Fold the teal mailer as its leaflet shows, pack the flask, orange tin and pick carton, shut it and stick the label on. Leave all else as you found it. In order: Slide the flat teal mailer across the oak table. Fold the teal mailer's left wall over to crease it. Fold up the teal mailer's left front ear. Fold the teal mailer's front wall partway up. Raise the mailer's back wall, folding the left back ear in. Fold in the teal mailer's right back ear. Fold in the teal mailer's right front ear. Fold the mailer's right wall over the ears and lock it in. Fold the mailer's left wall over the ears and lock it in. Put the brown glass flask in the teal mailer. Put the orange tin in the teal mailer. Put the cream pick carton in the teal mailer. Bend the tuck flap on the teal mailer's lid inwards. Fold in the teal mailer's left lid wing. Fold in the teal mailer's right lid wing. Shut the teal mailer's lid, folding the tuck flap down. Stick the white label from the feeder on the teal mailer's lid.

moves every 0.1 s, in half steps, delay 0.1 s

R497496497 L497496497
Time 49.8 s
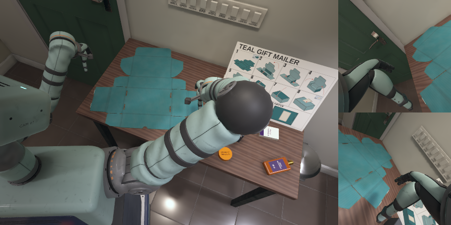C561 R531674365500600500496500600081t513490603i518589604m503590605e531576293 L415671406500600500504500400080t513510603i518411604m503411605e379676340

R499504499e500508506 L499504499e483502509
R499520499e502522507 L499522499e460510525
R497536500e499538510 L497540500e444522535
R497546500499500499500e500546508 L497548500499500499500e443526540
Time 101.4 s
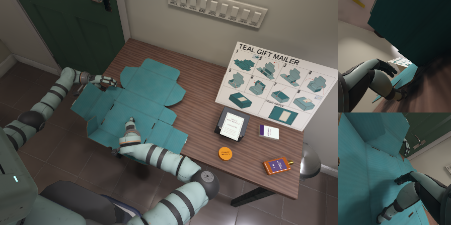C561 R463719346509598517475486596081t512489603i518588605m503591605e529668280 L432713402574567492433574508045t512490605i518432606m504432605e366689343

R503512503479500508500e498480514 L510492496505512532500t500497500i500502500m500501500
R501512501478500509500m501497501 L511488494506512534500t500490499i500506499m500504499
R503512500478500509500t505504501m501497501 L511482494506512534500t501482497i500512498m500507498
R503512500480500506500 L514480491506512534500t502477494i499514497m500508498
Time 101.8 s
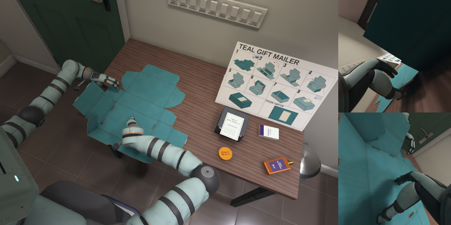C561 R463719347503600502475499597081t513490603i518588605m503591604e529662283 L434712402554584490418555517036t513484604i518437605m504435605e367683346

Rt501501500m501496502 L517480488508512532500t501483495
Rt498498500m501495503 L520480488508510532500t501489497i500508498m500507499
R501516496t497497499i500502499 L522480488508510532500t501491498i500507499m500507500
L524482487511510532500t501493498m500505499
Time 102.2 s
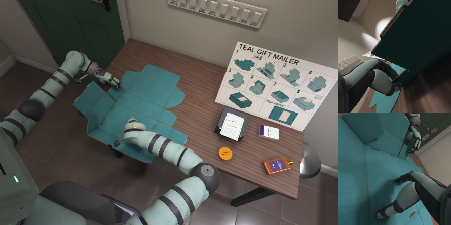C561 R463718347501600498475502597081t515491604i518588605m503590604e529662283 L437709399531595491409532527007t514467600i517450602m504444603e371676349

Rm501495503 L525488485511510532500t501491497i500507499m500507499
Ri500502499 L525490485511510532500t501494498i500505499
Ri500503499m501495503 L524494487511506532500t501493498i500506498m500505500
Ri500503499m501495503 L521496487512504531500t501490496i500508497
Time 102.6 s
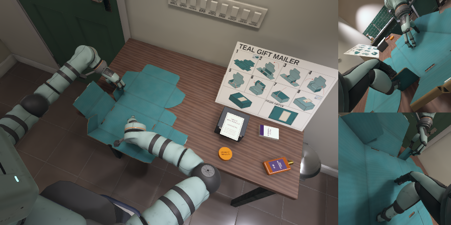C561 R463718347501600499475501597081t513489603i518587605m503591604e529662283 L442707397506600498407506536000t514464600i517453603m504451603e378670350

L520500488512502531500
Ri500501500m501494504 L517502491511502527500t502487495i499510497m500505499
L513502493508500521500
L508500494506500517500i499511496
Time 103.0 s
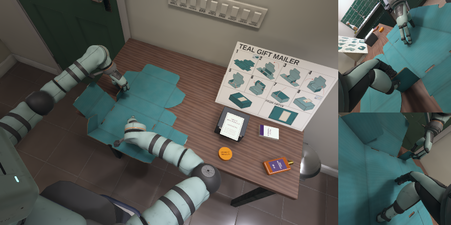C561 R463718347501600499475501597081t513489603i518589604m503591605e529662283 L445707395485599506408483537000t513464601i517453603m504452604e385666349

L503500497504500510500t502486494i500512495m500506498
L500500497503500506500t503485493
Rm501493502 L499500499502500504500
L499500499500500503500
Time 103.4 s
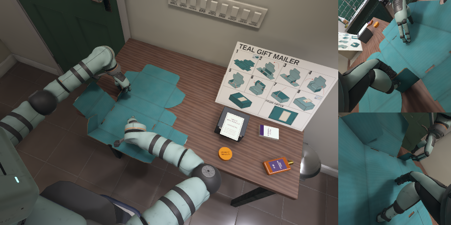C561 R463718347501600499475501597081t513489603i518589604m504590606e529662283 L446707395477597510410475536000t513464602i517454604m503453604e387664349

hold
hold
Rm501493501 L499498499500500500500
hold
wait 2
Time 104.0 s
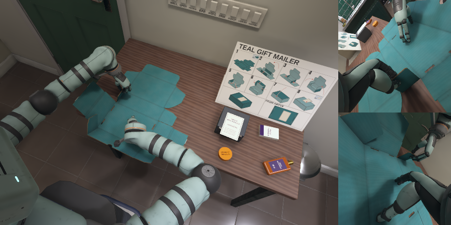C561 R463718347501600499475501597081t513489603i518589604m504590604e529662283 L446707395476597510410474536000t513464602i517454604m503453604e387664349

hold
Rm501493503
hold
hold
Rm500492503
hold
hold
hold
Rm501492503
hold
hold
Rm501491503
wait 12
Rm500491503
hold
hold
Rm501490503
hold
hold
L497498497503500500500
L494494492514498494500
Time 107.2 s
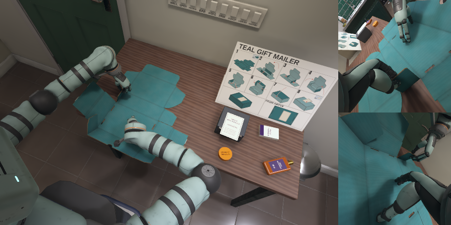C561 R463718347501600499475501597081t513489603i518589604m504590605e529662283 L446707395476597510410474536000t513464602i517454604m503453604e387665349

L488492483527496487500
L485490478532496484500e414548503
L487490476534498482500
L487494476534498482500
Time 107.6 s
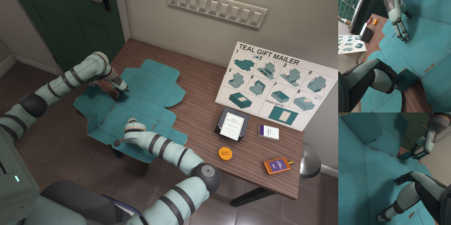C561 R463718347501600499475501597081t513489603i518589604m504589606e529662283 L444705392487594532407477528000t513464602i517454604m503452604e369675350

L488494475532496484500
L488496475532496484500
Rm499492502 L488496475534498482500t504483493i500512495m501507497
L489498473534498482500
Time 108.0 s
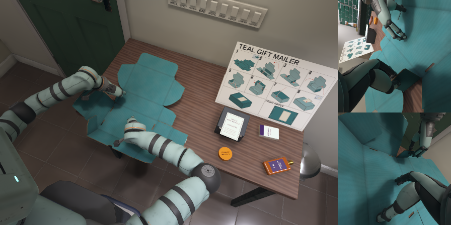C561 R463718347501600499475501597081t513489603i518589604m504588606e529662283 L442704387497584555403484520000t512464602i517454604m503452605e357684346

Rm499493502 L488502472532496481500
L487506471528496482500
L485508469521496487500
Rm499493502 L485508469504496496500t506483491i498512494
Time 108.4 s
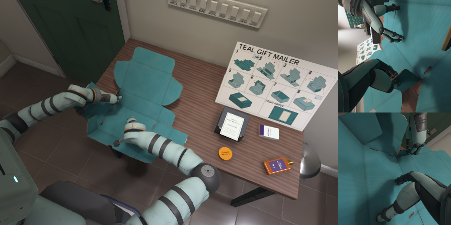C561 R463718347501600499475501597081t513489603i518589604m504589605e529662283 L440704382505571570401492515000t512464602i518455604m504452605e350691340

Rm499493502 L488510475485496505500
L491512480471496511500
Rm499494502 L493510485464496515500e519482518
L495510487462498516500
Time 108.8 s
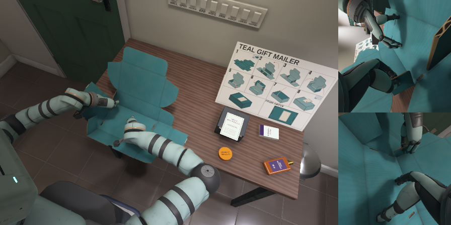C561 R463718347501600499475501597081t513489603i518589604m504589605e529662283 L437706376499581558401490514000t512464602i515454604m504453604e349691340

L497510492462498516500
L497512494462496516500
L497514494462496516500
L497516494465498516500
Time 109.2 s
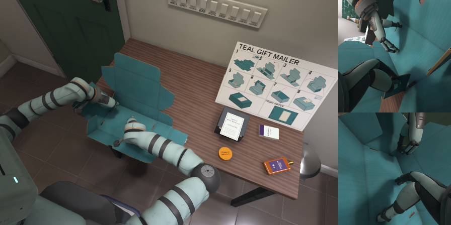C561 R463718347501600499475501597081t513489603i518589604m504589605e529662283 L436708374490592537403483515000t514464602i515454604m504454604e352687344

Rm499494503 L497518497465498516500t504482491m500504499
L497520497465498516500
L499524499469498515500
Rm499494502 L500530500479500510500
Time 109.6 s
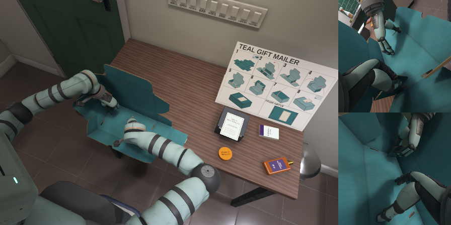C561 R463718347501600499475501597081t513489603i518589604m503589605e529662283 L435712372479597513405477519000t516465603i515455603m504455604e357682347

L499536499487500507500
Rm499494502 L497542500t501480490i502510496m500502499
L496540502
L497530503
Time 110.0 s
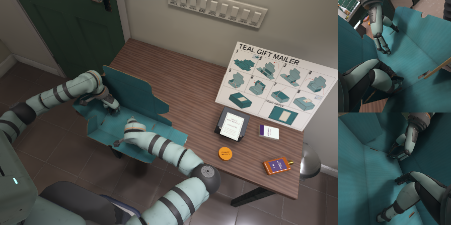C561 R463718346501600499475501597081t513489603i518589604m503590605e529662283 L435718371475597506406475521000t516466603i518456603m504455603e360683346

hold
Lt499482491m500504498
hold
hold
hold
hold
hold
hold
hold
hold
hold
hold
hold
Lt501480491m500502500
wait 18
R517482497492502503500t500508502i500495501m499494501 L496514502t502477488i498512495m500504498
